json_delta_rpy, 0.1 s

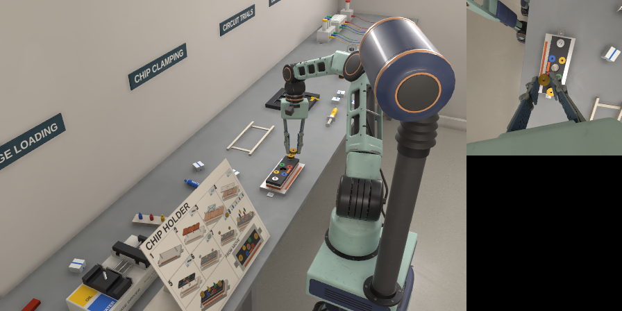R 369 -404 131, -8 16 -98, 90 43 0, 27. Base. Camera -141 903 1011, 43 -72 -55, -87 -49 -4

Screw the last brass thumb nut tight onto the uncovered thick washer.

{"arm": {"grip": 0.15}, "base": {"forward": 3.2, "left": 16.3, "turn_left": 0.0}}
